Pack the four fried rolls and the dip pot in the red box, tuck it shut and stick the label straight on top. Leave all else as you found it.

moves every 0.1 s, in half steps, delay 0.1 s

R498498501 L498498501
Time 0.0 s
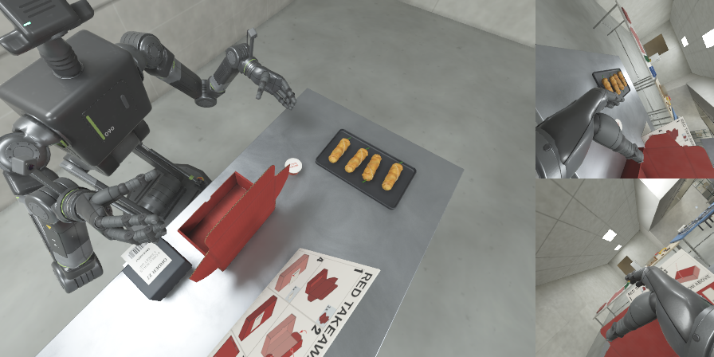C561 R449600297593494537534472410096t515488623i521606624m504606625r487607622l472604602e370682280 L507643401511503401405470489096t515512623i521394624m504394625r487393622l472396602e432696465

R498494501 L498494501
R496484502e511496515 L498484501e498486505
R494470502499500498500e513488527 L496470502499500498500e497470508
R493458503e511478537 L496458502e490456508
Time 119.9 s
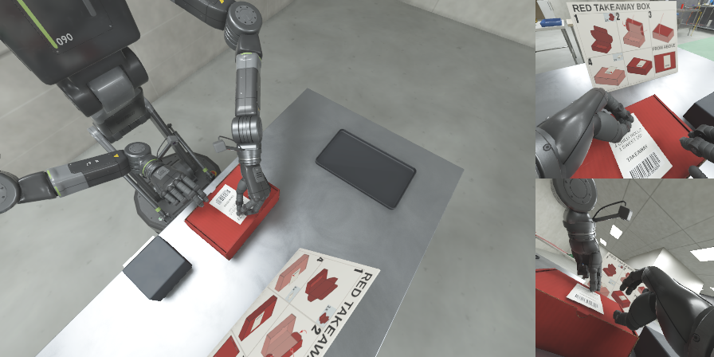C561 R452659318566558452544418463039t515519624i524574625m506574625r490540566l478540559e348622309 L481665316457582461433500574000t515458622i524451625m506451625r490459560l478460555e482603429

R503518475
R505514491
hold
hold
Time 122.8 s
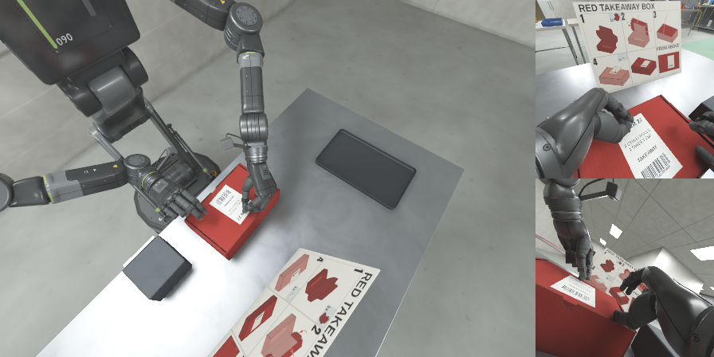C561 R453662313566557451544418463038t515520624i524574625m506574625r490540566l478540559e348622309 L485665321458582461433500574000t515459622i524451625m506450625r490459560l478460555e483606436

Rt500493501 L436506555
L434504554
Rt500492501 L440504549
L452504540
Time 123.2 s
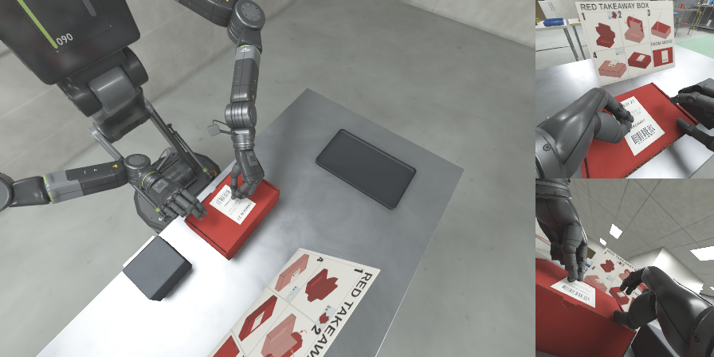C561 R453662313566557452544418463038t515520625i524574625m506574625r490540566l478540559e348622309 L473665332458582461433500574000t515459622i524451625m506451625r490459560l478460555e483611446

L466504527
L481502517
hold
Rt500492500
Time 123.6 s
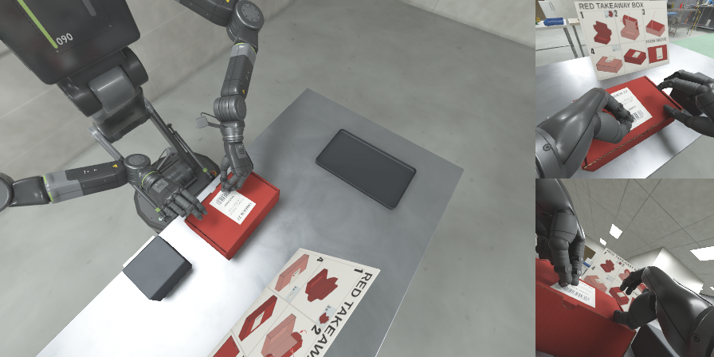C561 R453662313566557451544418463038t515520625i524574625m506574625r490540566l478540559e348622309 L469665335458582461433500574000t515459622i524451625m506450625r490459560l478460555e482613450

hold
R498500501 L499500503t502499500
R498488501 L499486503t501505501i502492502m500495501r500500501l501501501
R496472502e497486488 L500466506t501516501i502485501m500485501r500501503l501501503
R486448502e487474479 L515440520t501523501i500479500m500481500r500501505l500501504
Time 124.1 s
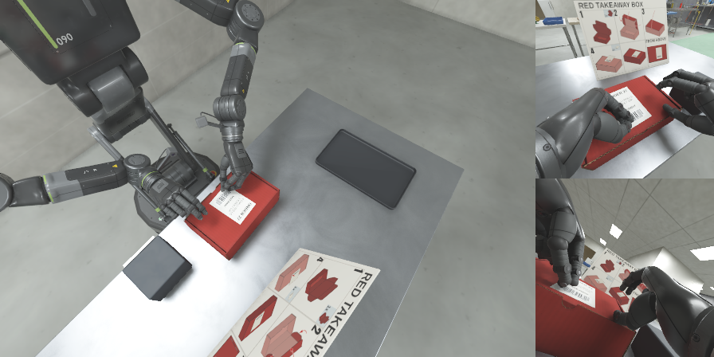C561 R453661313566558452544418462042t515516625i524574625m506574625r490540566l478540559e347622309 L469664336457582461433500574000t516461623i525447626m506448625r490459561l479460555e483612450

R472430501t500502500e473466472 L534426540i500482499m500481500
R447426498t500506500 L558430560t500510500i499488499l500500502
R428432498t500506500 L570446575t499503500r500500501
R417444498 L575458581
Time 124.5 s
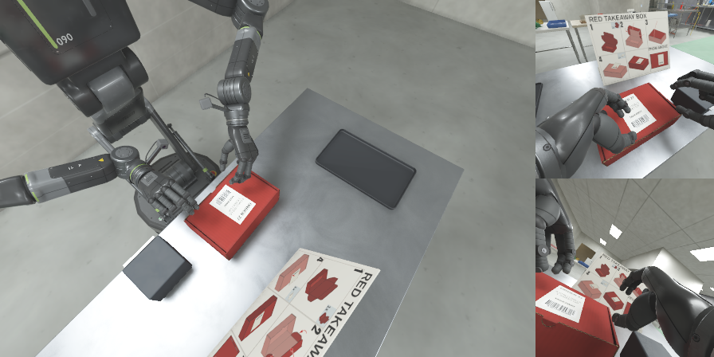C561 R446649313566558452544418462042t515517625i524574625m506574625r490540566l478540559e339615303 L476652343458582461433500574040t517482623i525427626m506427626r490460565l478461559e487602461

R423452497 L571462577t499500501e512442571
R440466497 L554470558
R460476497 L538478540t499499501
R478488500 L519490520
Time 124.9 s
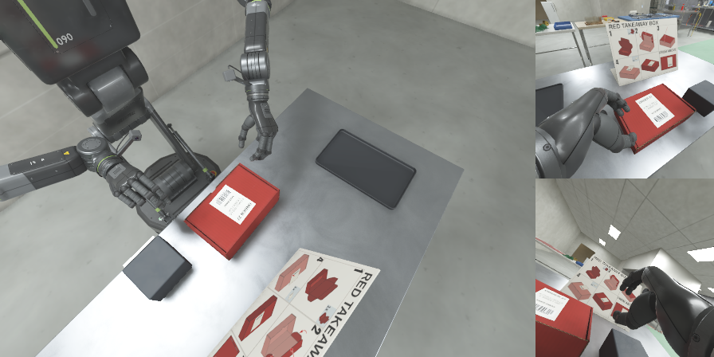C561 R433641312566558452544418463040t515519625i524574625m506574625r490540566l478540559e328610301 L489646357457582461433500574041t516482624i524426625m506426626r490460566l478461560e489593472

L508494508
Lt500499500
hold
hold
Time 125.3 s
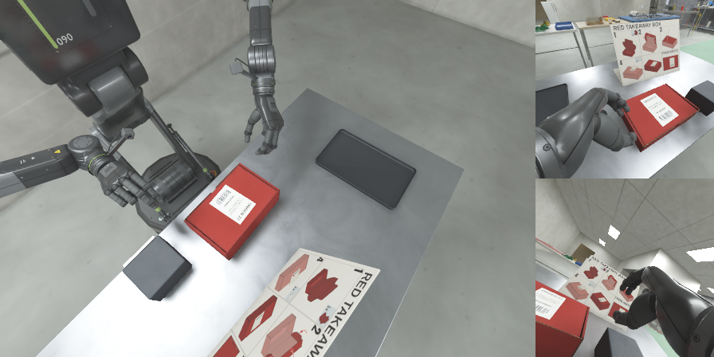C561 R431640312566558452544418463040t515519625i524574625m506574625r490540566l478540559e327610301 L490645358457582461433500574040t515481624i524426625m506426626r490460566l478461560e489593473

hold
hold
hold
hold
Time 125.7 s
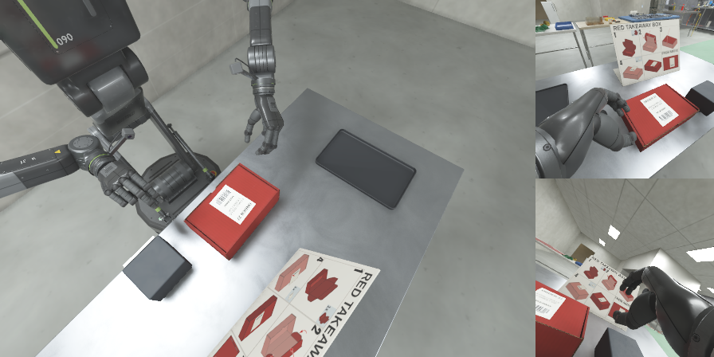C561 R431640312566557451544418463040t515519625i524574625m506574625r490540566l478540559e327610301 L490645358457582461433500574040t515481624i524426625m506426626r490460566l478461560e489593473

hold
hold
hold
hold
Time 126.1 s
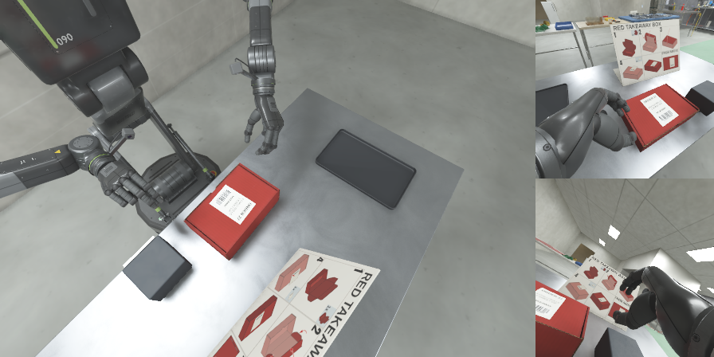C561 R431640312566557451544418463040t515519625i524574625m506574625r490540566l478540559e327610301 L490645358457582461433500574040t515481624i524426625m506426626r490460566l478461560e489593473

done
